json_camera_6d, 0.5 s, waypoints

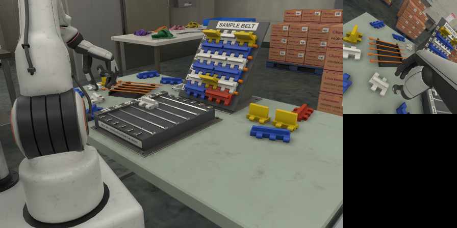R -282 -118 1190, 5 93 37, 86 -23 45, 29, tips 21 41 177, 34 91 178, 9 92 177, -14 57 94, -31 56 85. Base. Camera 402, -3 -93 -37
{"arm": {"position": [-0.282, -0.118, 1.190], "rotation": [-0.501, -0.296, 0.813, 0.864, -0.226, 0.450], "gripper": 0.029, "thumb": [0.021, 0.041, 0.177], "index": [0.034, 0.091, 0.178], "middle": [0.009, 0.092, 0.177], "ring": [-0.014, 0.057, 0.094], "little": [-0.031, 0.056, 0.085]}, "base": [0.000, 0.000, 0.000]}

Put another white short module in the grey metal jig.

{"arm": {"position": [-0.313, -0.108, 1.223], "rotation": [-0.487, -0.306, 0.818, 0.873, -0.215, 0.439], "gripper": 0.029, "thumb": [0.021, 0.041, 0.177], "index": [0.034, 0.091, 0.178], "middle": [0.009, 0.092, 0.177], "ring": [-0.014, 0.057, 0.093], "little": [-0.030, 0.056, 0.084]}, "base": [0.000, 0.000, 0.000]}
